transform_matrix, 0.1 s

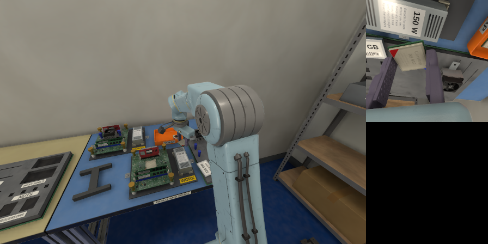R 521 32 110, 0 0 -100, 90 43 0, 41. Camera 26 160 528, 82 -23 -53, -28 -96 0
matrix: -0.433 0.902 0.000 0.521 0.902 0.433 -0.005 0.032 -0.004 -0.002 -1.000 0.110; gripper: 0.041

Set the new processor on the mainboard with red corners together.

matrix: -0.269 0.963 -0.001 0.516 0.963 0.269 -0.005 0.092 -0.004 -0.002 -1.000 0.118; gripper: 0.035
